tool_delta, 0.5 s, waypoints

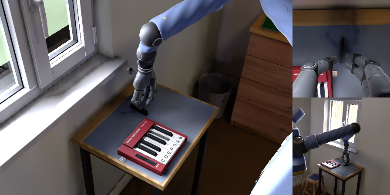R 5 1036 1180, -5 100 2, 59 1 81, 19, tips 0 -22 176, 15 20 178, -15 20 178. Base. Camera 1098, 1 65 76, 100 -2 0

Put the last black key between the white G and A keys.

R498501532499501500501t500500500i500500500m500499500 B500500500
